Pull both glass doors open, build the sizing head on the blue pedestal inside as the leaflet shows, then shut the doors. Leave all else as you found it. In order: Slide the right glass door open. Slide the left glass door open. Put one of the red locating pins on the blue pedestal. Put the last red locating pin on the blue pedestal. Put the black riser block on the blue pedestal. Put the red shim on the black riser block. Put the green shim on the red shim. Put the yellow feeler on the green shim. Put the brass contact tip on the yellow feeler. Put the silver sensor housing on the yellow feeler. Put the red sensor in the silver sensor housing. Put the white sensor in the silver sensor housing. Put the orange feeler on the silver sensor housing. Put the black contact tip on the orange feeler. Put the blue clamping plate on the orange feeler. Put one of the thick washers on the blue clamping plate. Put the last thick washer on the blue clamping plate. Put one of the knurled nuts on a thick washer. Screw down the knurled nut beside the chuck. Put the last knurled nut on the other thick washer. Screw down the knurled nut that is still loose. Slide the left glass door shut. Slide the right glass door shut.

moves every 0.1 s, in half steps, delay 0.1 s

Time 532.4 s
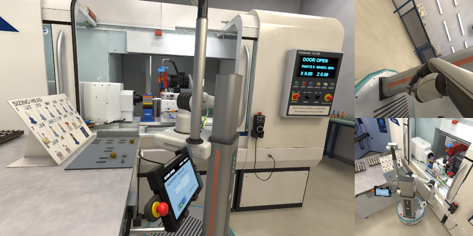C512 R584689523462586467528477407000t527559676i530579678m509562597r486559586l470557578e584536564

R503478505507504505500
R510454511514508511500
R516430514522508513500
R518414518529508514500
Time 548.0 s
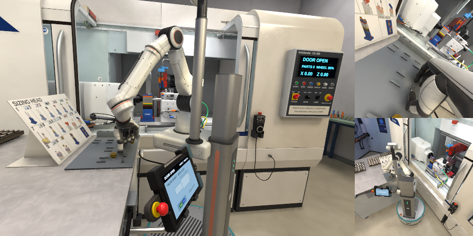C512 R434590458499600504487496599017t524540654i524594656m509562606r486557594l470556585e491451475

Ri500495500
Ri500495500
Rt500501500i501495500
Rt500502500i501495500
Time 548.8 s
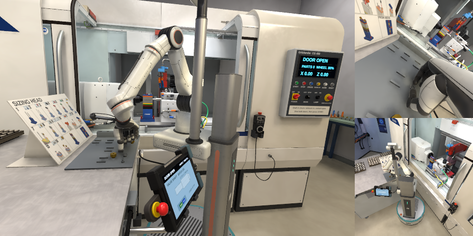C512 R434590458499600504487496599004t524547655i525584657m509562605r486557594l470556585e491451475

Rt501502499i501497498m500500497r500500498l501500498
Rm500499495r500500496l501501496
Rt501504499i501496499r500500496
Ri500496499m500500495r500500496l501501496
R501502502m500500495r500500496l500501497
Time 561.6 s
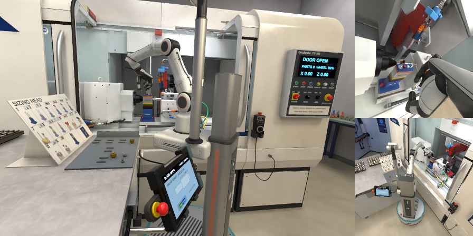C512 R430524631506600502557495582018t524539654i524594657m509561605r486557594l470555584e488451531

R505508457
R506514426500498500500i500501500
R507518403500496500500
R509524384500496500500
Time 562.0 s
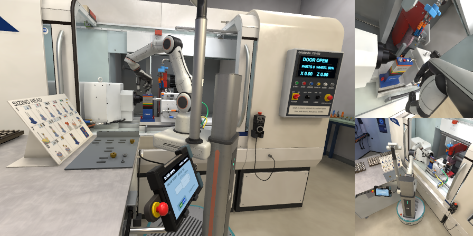C512 R430527620506600502556495583019t523538654i524596657m509561605r486557594l470555584e492448526

R510526372498496501500
R510528368498496501500
R510530368498496501500
R509530366497496499500
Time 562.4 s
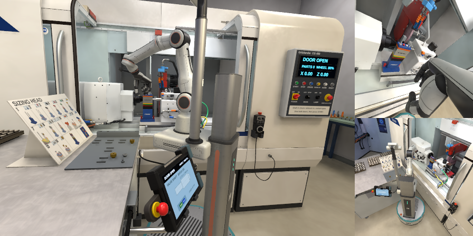C512 R432533592505600504553494584019t523538654i524595657m509561605r486557594l470555584e502443514

R509530366496496500500
R510530368496496500500
R510530368496496500500
R509530366496496500500
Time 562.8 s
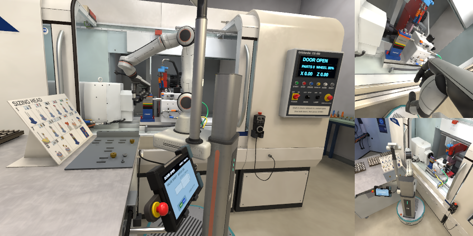C512 R434540564504600505551494586019t523538654i524595657m509561605r486557594l470555584e512441506

R509530366496496500500
R509530366496496500500
R510530368496496500500
R510530368494494501500
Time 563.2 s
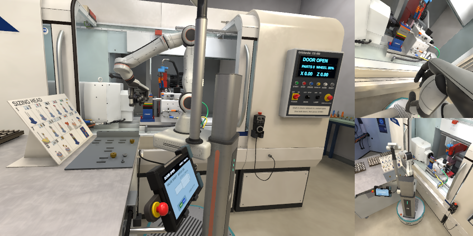C512 R436546535504600506548493588019t523538654i524595657m509561605r486557594l470555584e517441504

R509530366
R508530369493496499500
R507530367495496498500
R509530366496496500500
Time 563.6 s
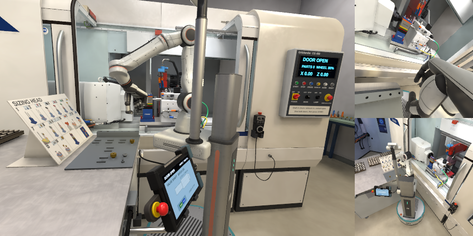C512 R438553506503600506545493589019t523538654i524595657m509561605r486557594l470555584e513441502

R509530366494494501500
R508530369
R509530366493496499500
R509530366494494501500
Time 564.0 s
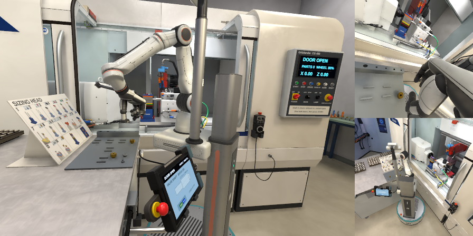C512 R440559477502600506542493591019t523538654i524595657m509561605r486557594l470555584e503443494

R508532369
R508540382496496500500
R509552397
R507560416493498499500
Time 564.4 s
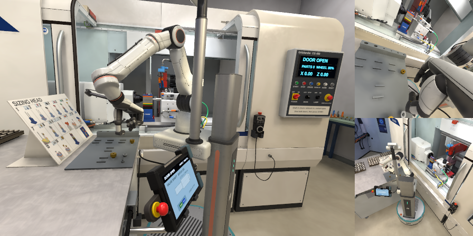C512 R442568450502600507539493592019t523538654i524595657m509561605r486557594l470555584e494448479

R506558439
R505548460
R504536476
R502522486
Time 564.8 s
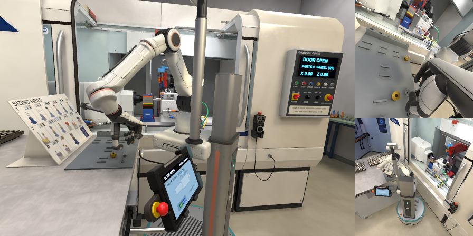C512 R444578439502600506538494592019t523538654i524595657m509561605r486557594l470555584e488455467

hold
R500502500
hold
hold
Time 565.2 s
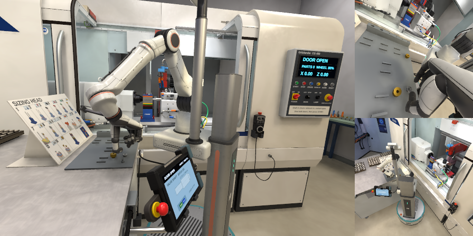C512 R444582437502600504538495592019t523538654i524595657m509561605r486557594l470555584e487456465

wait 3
R500500504
R498500505
R500498504
hold
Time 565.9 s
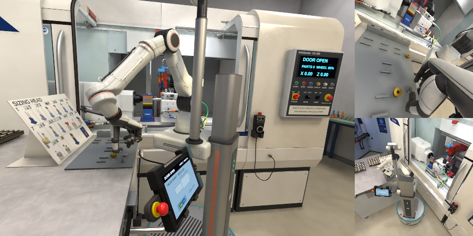C512 R444582437502600504538496592019t523538654i524595657m509561605r486557594l470555584e487456466

hold
R501500502
hold
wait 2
R502508504
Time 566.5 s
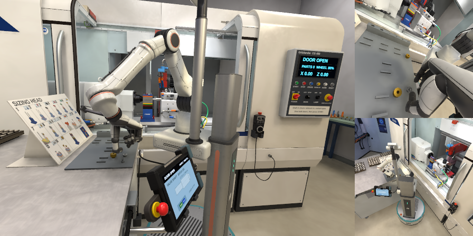C512 R444582437502600504538495592019t523538654i524595657m509561605r486557594l470555584e487456466

R502520504
R502530504500498500500
R502532504
R504526503
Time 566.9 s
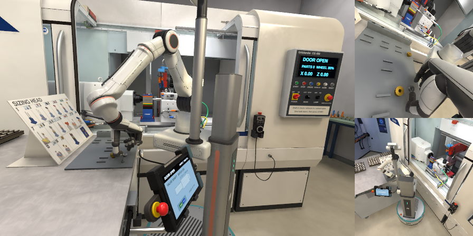C512 R444587438502600504538495593019t523538654i524595657m509561605r486557594l470555584e486457464

R502516504
R501504502
hold
hold
hold
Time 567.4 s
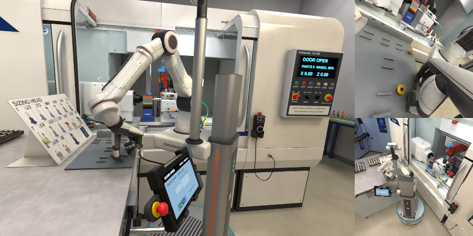C512 R444590438502600504537495593019t523538654i524595657m509561605r486557594l470555584e485459463

hold
R501500502
R501502502
R501504502
hold
R501498502
